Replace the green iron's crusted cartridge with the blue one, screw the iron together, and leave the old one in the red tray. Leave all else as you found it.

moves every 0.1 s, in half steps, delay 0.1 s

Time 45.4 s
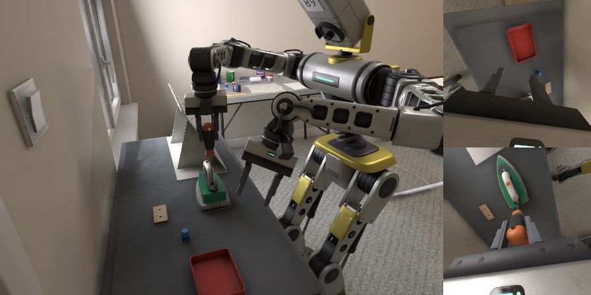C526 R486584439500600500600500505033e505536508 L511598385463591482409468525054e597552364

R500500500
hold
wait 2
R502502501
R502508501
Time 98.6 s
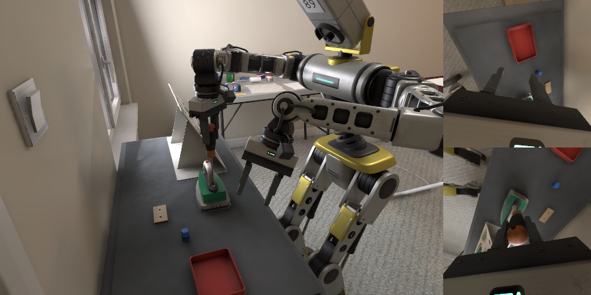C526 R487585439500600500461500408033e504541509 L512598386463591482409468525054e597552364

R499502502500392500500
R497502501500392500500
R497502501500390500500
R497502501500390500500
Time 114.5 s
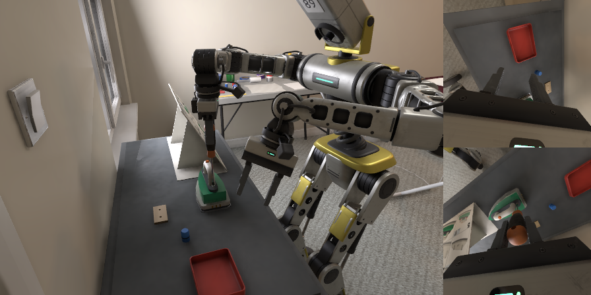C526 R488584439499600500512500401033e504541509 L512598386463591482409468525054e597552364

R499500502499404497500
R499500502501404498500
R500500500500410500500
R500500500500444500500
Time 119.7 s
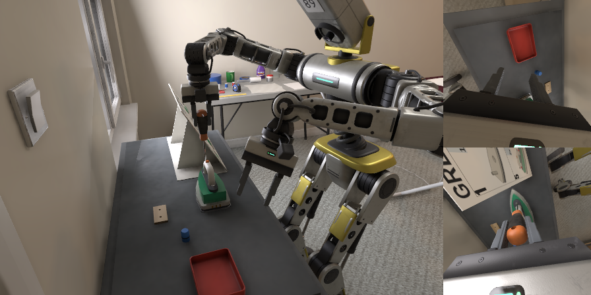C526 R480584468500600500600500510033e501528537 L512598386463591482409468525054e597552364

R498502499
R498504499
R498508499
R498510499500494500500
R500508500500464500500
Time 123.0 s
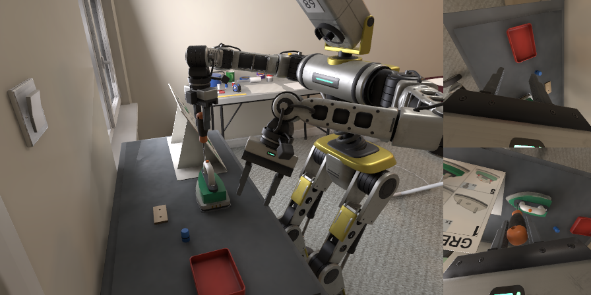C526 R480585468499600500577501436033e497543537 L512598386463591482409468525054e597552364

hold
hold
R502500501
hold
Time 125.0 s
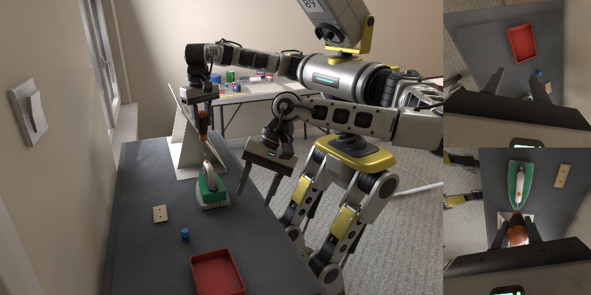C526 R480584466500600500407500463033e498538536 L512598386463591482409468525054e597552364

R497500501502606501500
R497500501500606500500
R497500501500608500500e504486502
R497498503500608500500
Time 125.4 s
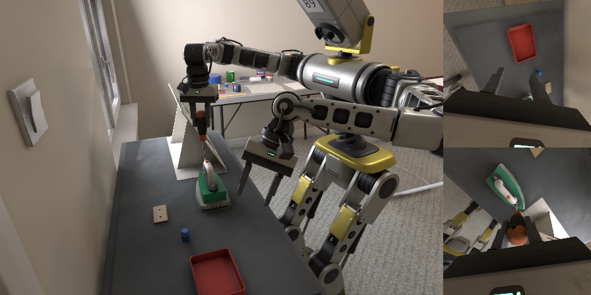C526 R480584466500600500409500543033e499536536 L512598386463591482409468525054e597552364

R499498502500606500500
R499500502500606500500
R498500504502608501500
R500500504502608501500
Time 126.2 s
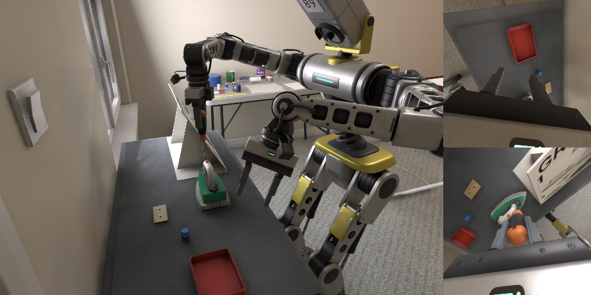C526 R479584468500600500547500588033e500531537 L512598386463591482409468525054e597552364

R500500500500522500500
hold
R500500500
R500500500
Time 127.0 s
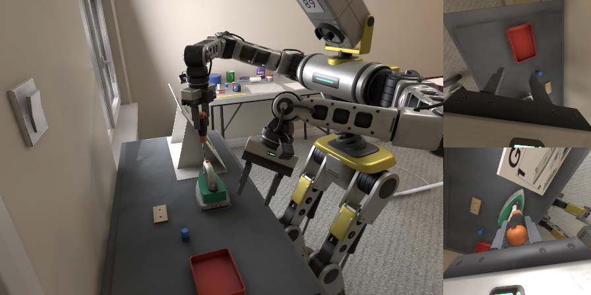C526 R479585468500600500553500585033e500532537 L512598386463591482409468525054e597552364

R499500497500410500500
R499500497500402500500
R499500497500400500500
R501500498500400500500
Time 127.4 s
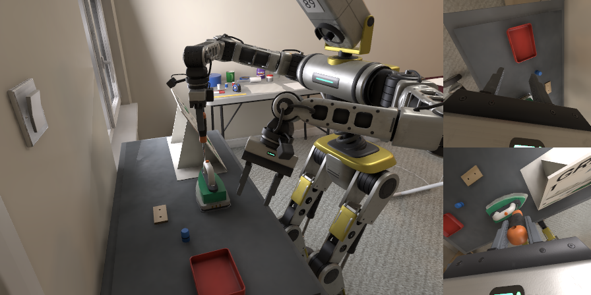C526 R479585467500600500484500599033e499534536 L512598386463591482409468525054e597552364

R501502498500400500500e499504497
R501502498500398500500
R501502498498398499500
R501500498498398499500
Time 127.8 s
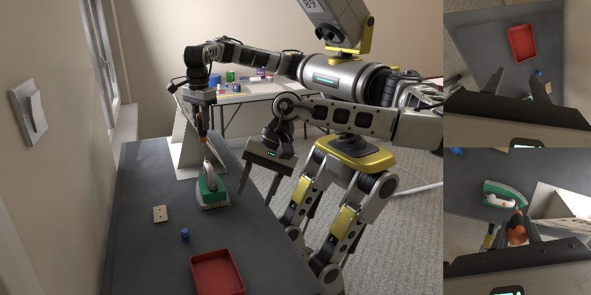C526 R480585467500600500420500560033e499536536 L512598386463591482409468525054e597552364

R503502499498398499500
R503502499497398501500
R503502499498400499500
R503502499498400499500
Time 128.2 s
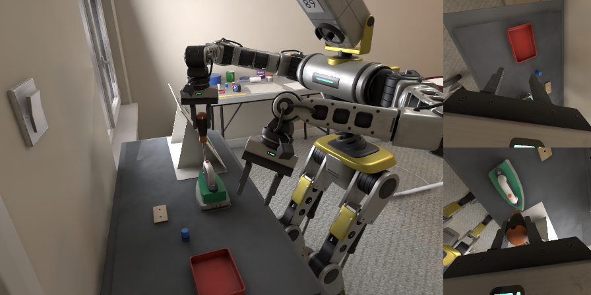C526 R480585467500600500401500487033e498538536 L512598386463591482409468525054e597552364

R503502499498398499500e499502502
R502502501498398499500
R502502501498398499500
R502502501498400499500
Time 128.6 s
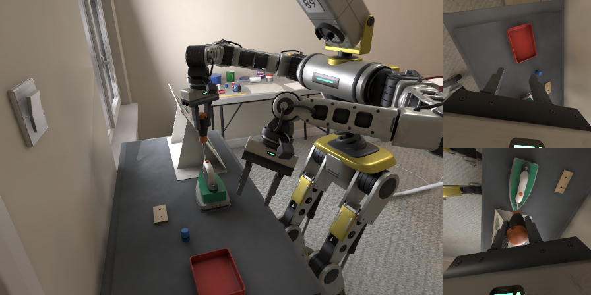C526 R480585467499600500438500421033e498539536 L512598386463591482409468525054e597552364

R502502501498400499500
R502502501499398497500
R501502503501398498500
R501502503501398498500
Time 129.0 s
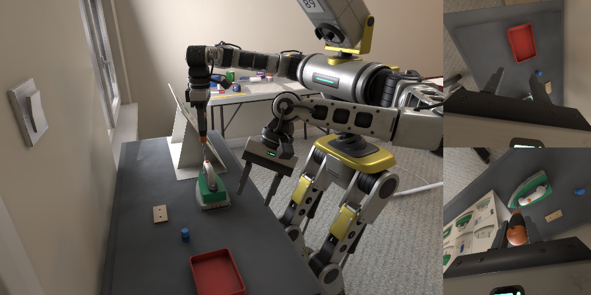C526 R481585467499600500510500401033e498541536 L512598386463591482409468525054e597552364

R501502503499398497500
R499502502499400497500
R499502502501400498500e501498503
R499502502501406498500
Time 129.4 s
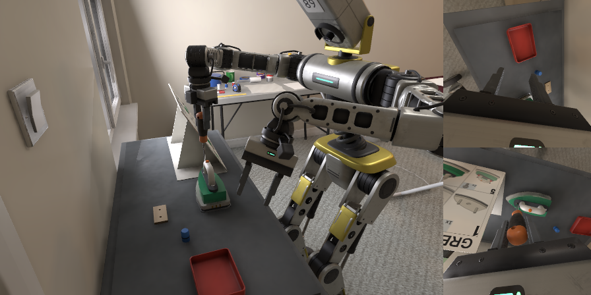C526 R480585468499600500576500435033e498542537 L512598386463591482409468525054e597552364

R499502502501440498500
hold
hold
hold
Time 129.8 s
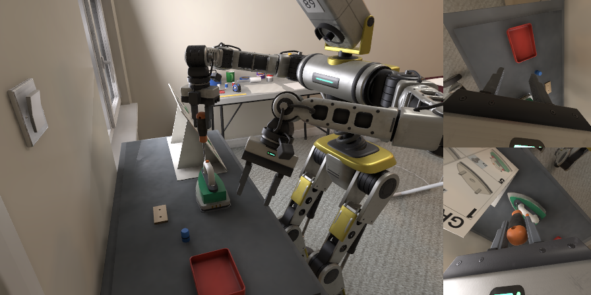C526 R480585468499600500591500458033e498542537 L512598386463591482409468525054e597552364

R502494501
R502488501501508498500
R502488501500546500500
R501494498500586500500
R501498498500602500500
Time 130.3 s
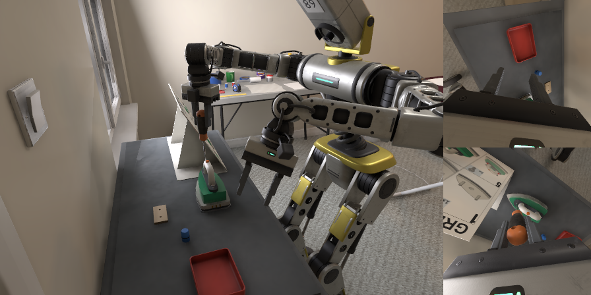C526 R481583468500600500571500430033e498541537 L512598386463591482409468525054e597552364

R502500496500606500500
R502500496500606500500
R501500498500606500500
R499498497500608500500
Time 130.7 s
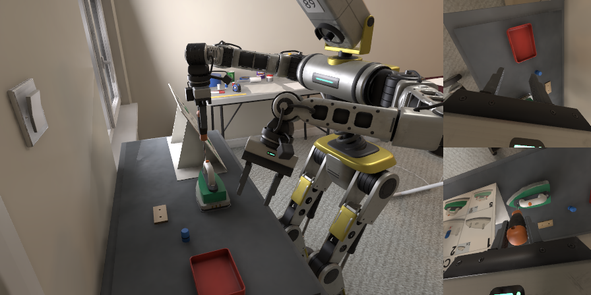C526 R481584467500600500499500400033e498540536 L512598386463591482409468525054e597552364

R499498497500608500500
R499500497500606500500e503486499
R499500497500606500500
R498498499500608500500
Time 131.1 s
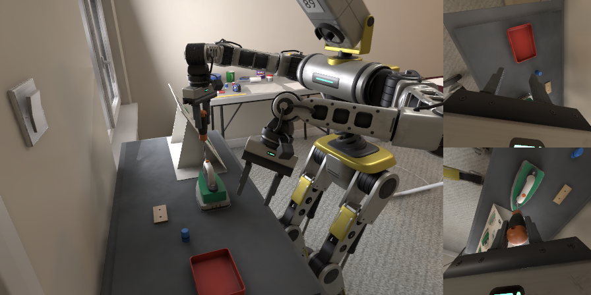C526 R480584467500600500427500432033e498538536 L512598386463591482409468525054e597552364

R498500499500608500500
R498500499500608500500
R498500499502606501500
R497498501502606501500
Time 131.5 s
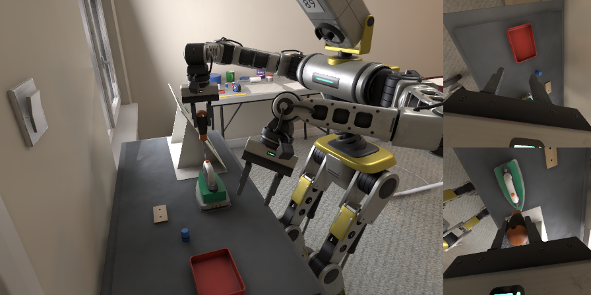C526 R480584467500600500400500507033e499537536 L512598386463591482409468525054e597552364

R497498501500608500500
R497500501500608500500e504486502
R497500501500606500500
R499500502500606500500
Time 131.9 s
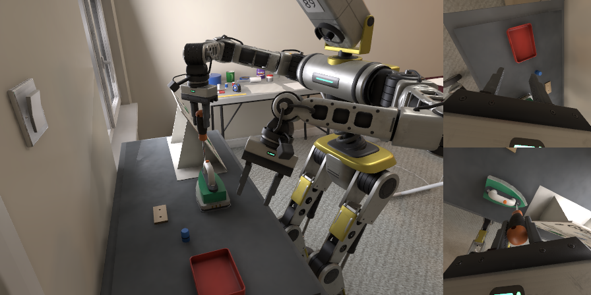C526 R479584467500600500436500577033e499534536 L512598386463591482409468525054e597552364

R498500504500608500500
R499500502500608500500
R499498502500606500500
R501498503502606501500e506482501
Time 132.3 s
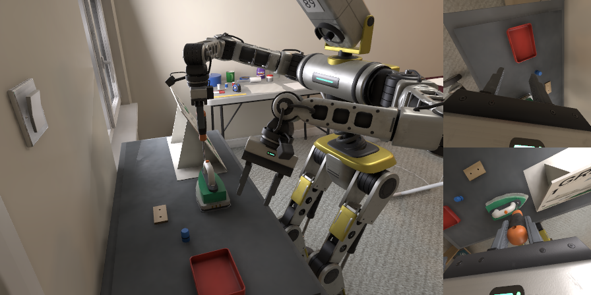C526 R479584467500600499512501599033e500532537 L512598386463591482409468525054e597552364

R501500503503600499500
R502506501500562500500
R500512500500516500500
R500510500500468500500
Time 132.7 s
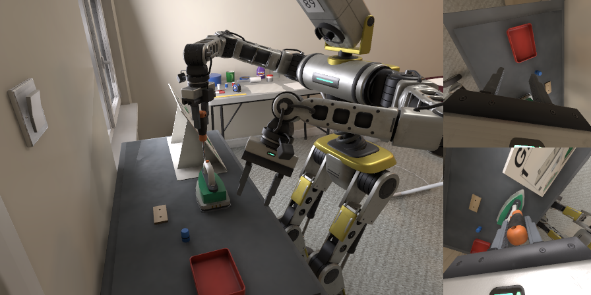C526 R479585468500600500556500583033e500531537 L512598386463591482409468525054e597552364

R498504499500430500500
R498502499500406500500
R499502497500396500500
R499502497500392500500
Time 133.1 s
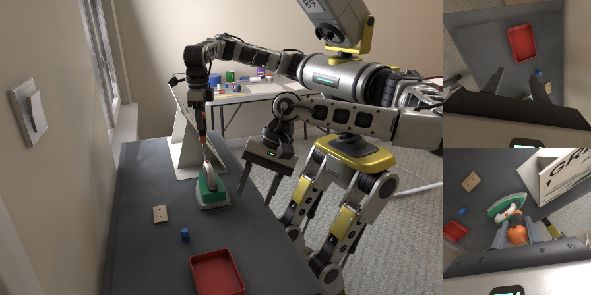C526 R479585467500600500494500600033e500533536 L512598386463591482409468525054e597552364

R501502498500390500500
R501502498497392501500
R501502498497392501500e499504502
R501502498498390499500
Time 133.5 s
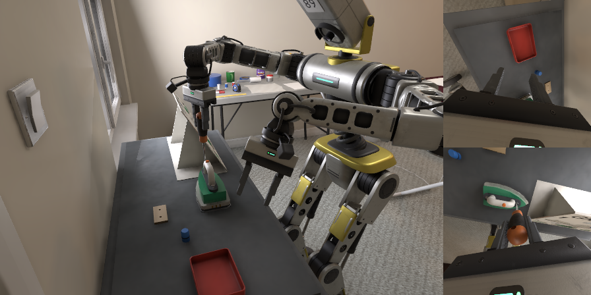C526 R480585467500600500423500563033e499535536 L512598386463591482409468525054e597552364

R502502496500390500500
R503502499500392500500
R503502499498392499500
R502502501498392499500
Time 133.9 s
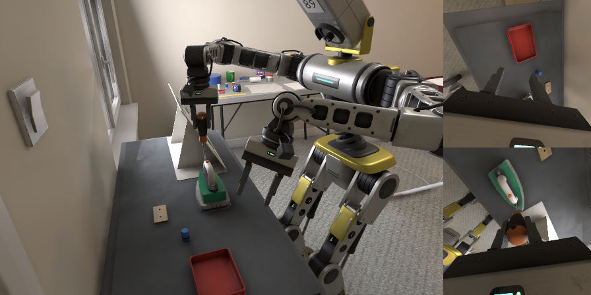C526 R480585467500600501401500486033e499538536 L512598386463591482409468525054e597552364

R503502499498392499500
R502502501498390499500
R502502501498390499500e498504504
R502502501498392499500
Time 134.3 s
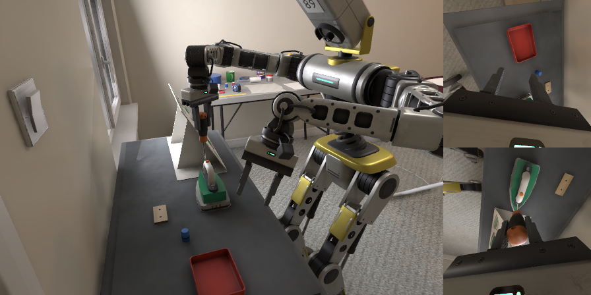C526 R480585467500600500443500418033e498539536 L512598386463591482409468525054e597552364

R502502501498392499500
R501502503498390499500
R501502503499390497500
R499502502501392498500
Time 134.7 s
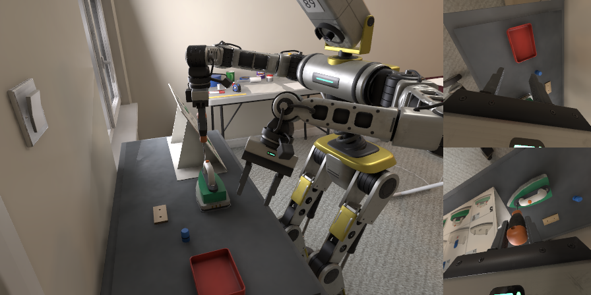C526 R481585468500600500522500403033e498541537 L512598386463591482409468525054e597552364

R499502502501392498500
R499502502500392500500
R499502502500398500500
R499502502501436498500e501498503
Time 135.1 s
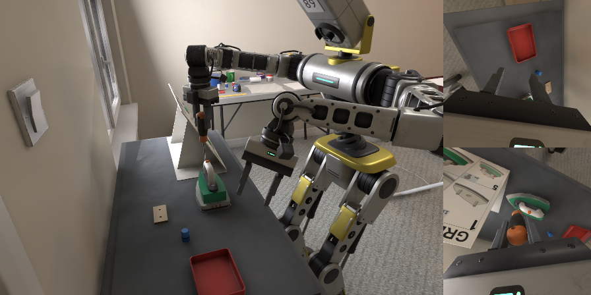C526 R480585468499600500586501448033e497543537 L512598386463591482409468525054e597552364

hold
hold
hold
R500494500
R500488500501508498500
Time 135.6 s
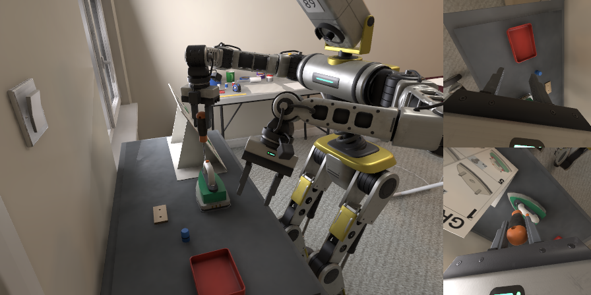C526 R480585468500600500590500457033e498542537 L512598386463591482409468525054e597552364

R502488501500546500500
R503494499500586500500
R501498498500604500500
R502500496500606500500
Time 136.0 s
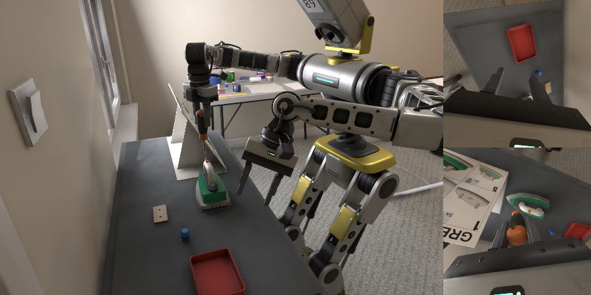C526 R480583468500600500555500416033e498541537 L512598386463591482409468525054e597552364

R502500496500606500500
R501500498500606500500
R499498497500608500500e503486499
R499498497500608500500
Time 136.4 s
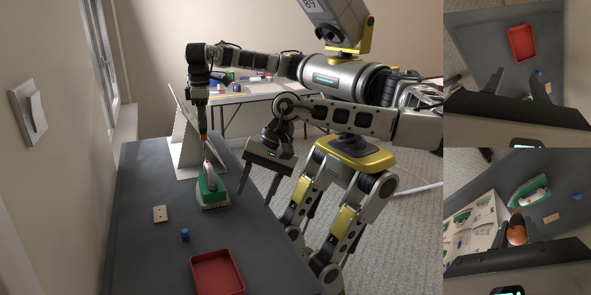C526 R481583467500600500477500403033e498539536 L512598386463591482409468525054e597552364

R499500497500606500500
R498500499502606501500
R498498499502608501500
R499498497500608500500
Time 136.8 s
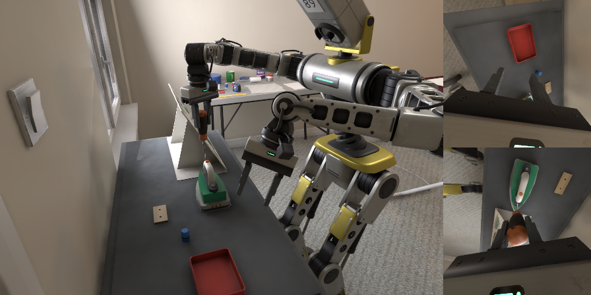C526 R480583467500600500414500450033e498537536 L512598386463591482409468525054e597552364

R498500499500606500500
R497500501500606500500
R498500499500608500500e504486500
R497500501500608500500
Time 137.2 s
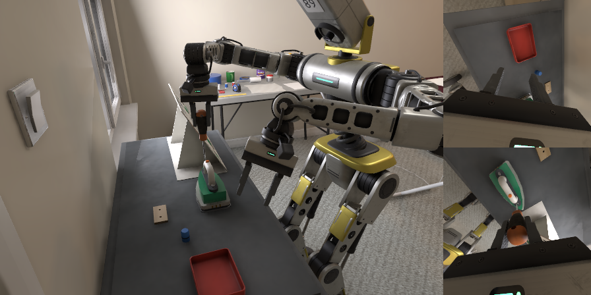C526 R480583467500600500404500528033e499536536 L512598386463591482409468525054e597552364

R497500501500606500500
R497500501502606501500
R499498502502608501500
R501498503500608500500
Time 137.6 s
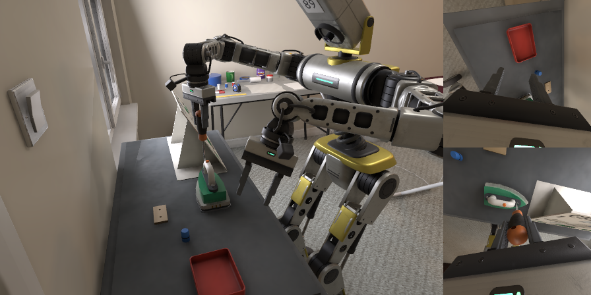C526 R479583467500600500455500589033e500533536 L512598386463591482409468525054e597552364

R500500504500606500500
R498500504500606500500e505482502
R499500502500608500500
R502500501502600501500
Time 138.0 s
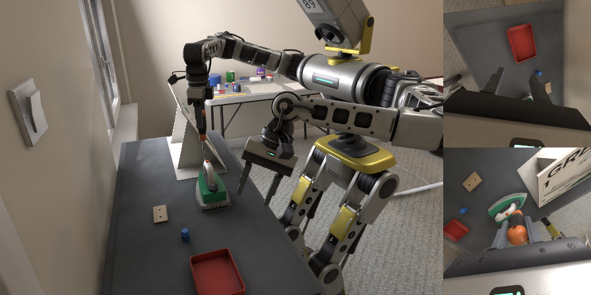C526 R479583468500600500534500594033e501530537 L512598386463591482409468525054e597552364

R502506501500562500500
R500512500500516500500
R498510499500468500500
R498504499500430500500
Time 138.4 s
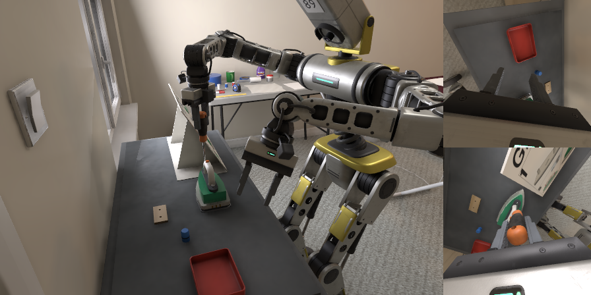C526 R479585468500600500549500587033e501531537 L512598386463591482409468525054e597552364

R498502499500406500500
R499502497500394500500
R499502497500392500500
R499502497499392502500
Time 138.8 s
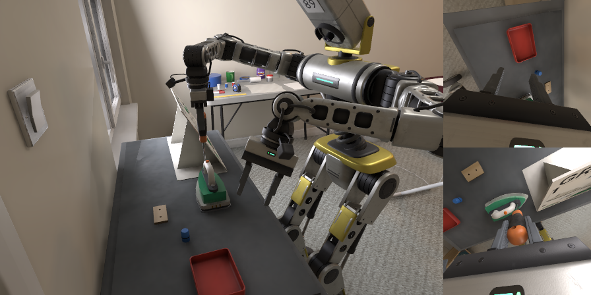C526 R479585467500600500475500597033e500534536 L512598386463591482409468525054e597552364

R501502498497390501500
R501502498498390499500e498504499
R502502496500390500500
R502502496499392502500
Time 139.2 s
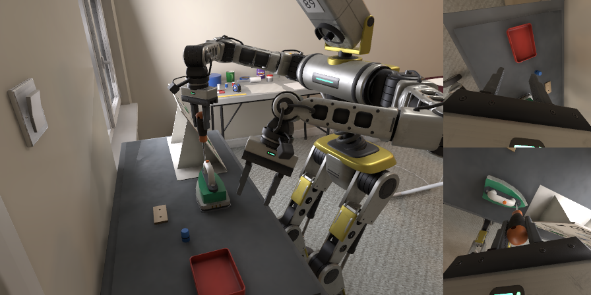C526 R480585467500600501412500547033e499535536 L512598386463591482409468525054e597552364

R503502499498392499500
R502502501498390499500
R502502501498390499500
R502502501498392499500
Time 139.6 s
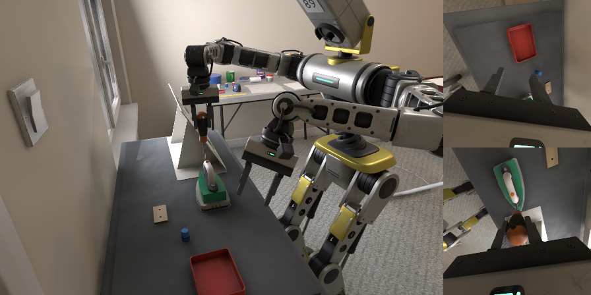C526 R480585467500600501406500466033e498538536 L512598386463591482409468525054e597552364

R502502501498392499500
R502502501498390499500
R502502501498390499500e499502502
R502502501500390500500
